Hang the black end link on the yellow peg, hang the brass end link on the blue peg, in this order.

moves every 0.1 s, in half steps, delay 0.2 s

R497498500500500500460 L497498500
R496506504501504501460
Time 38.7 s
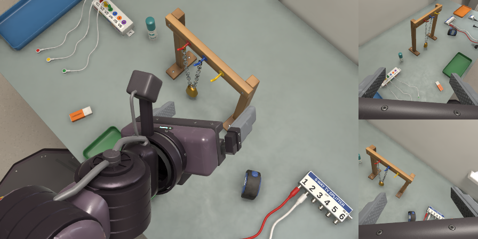C573 R507625289545568559589459479110e443597184 L399641363577563494488506401110e279630371

R494520514503508506460
R489540532504514510500 L497500497
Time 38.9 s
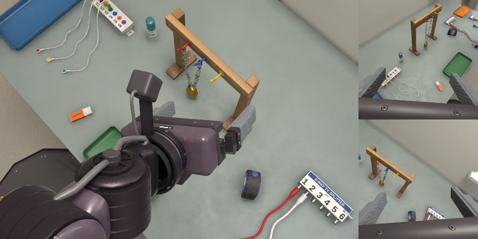C573 R507625289545568558589459479110e443596184 L399641363577563494488506401110e280630371

R485560546507520513500
R482572554506526516460
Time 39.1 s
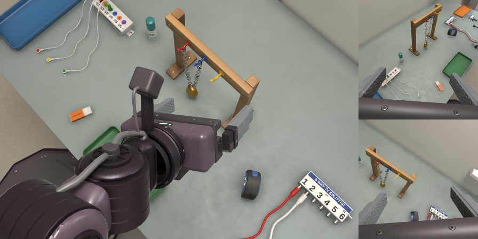C573 R507627290545568558589461476109e444596185 L399641363577563494488506401110e280630371

R479576560508528517460
R478578561509528519460
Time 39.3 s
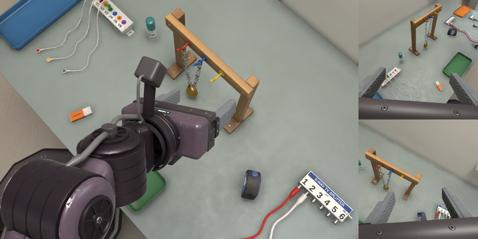C573 R505635297546570555589468466073e449595187 L399641363577563494488506401110e280630371

R476578560509528519460
R476578560508528520460
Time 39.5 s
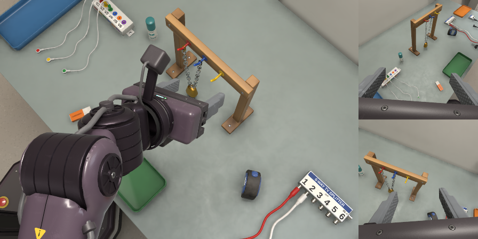C573 R503644304547571552586476456070e458595193 L399642363577563494488506401110e280630371

R479578560508528520470
R482576557508528517500
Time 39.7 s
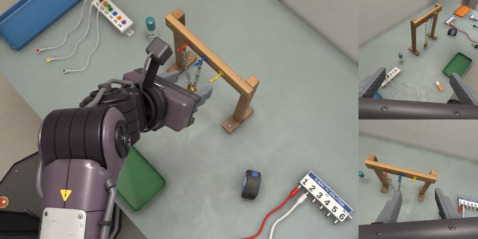C573 R501653311547573550583484446049e467596200 L399642363577563494488506401110e280630371

R487574553506526516500
R494566546507520513500
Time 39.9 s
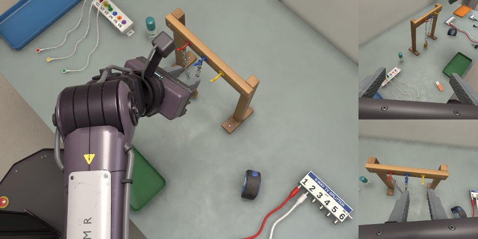C573 R499662318546575547577492437030e476600209 L399642363577563494488506401110e279630371

R499554537504512507500
R503538524
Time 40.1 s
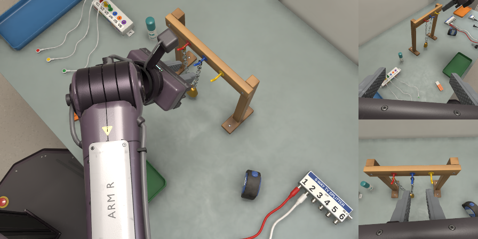C573 R498668322546577545573496432026e482605218 L399642363577563494488506401110e279630371

R505522514
R504510507
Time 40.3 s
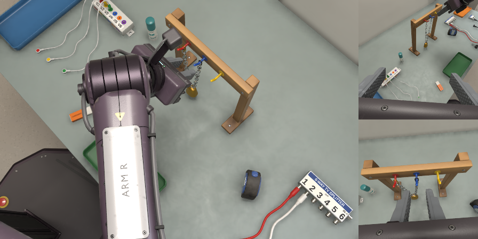C573 R498675327546578543569500428026e485609224 L399642363577563494488506401110e279630371

R500504500
R499500499
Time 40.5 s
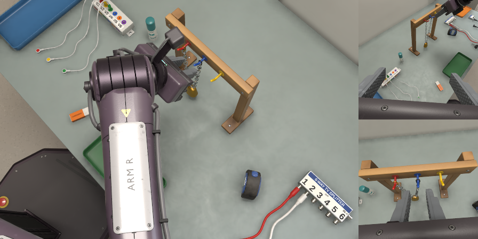C573 R499678329546578543569500428026e485611226 L399641363577563494488506401110e279630371

hold
hold
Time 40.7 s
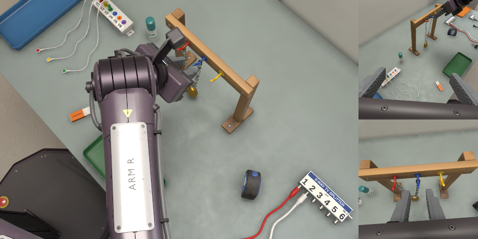C573 R499679329546578543569500428026e485611226 L399641363577563494488506401110e279630371

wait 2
R496496498
hold
R496496498
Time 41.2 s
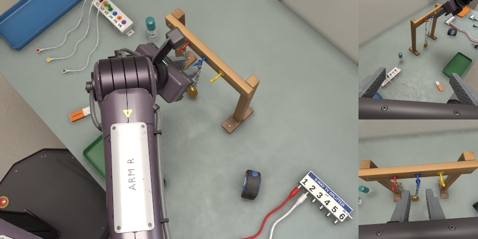C573 R499678329546578543569500428026e485611226 L399642363577563494488506401110e279630371

hold
R499498499
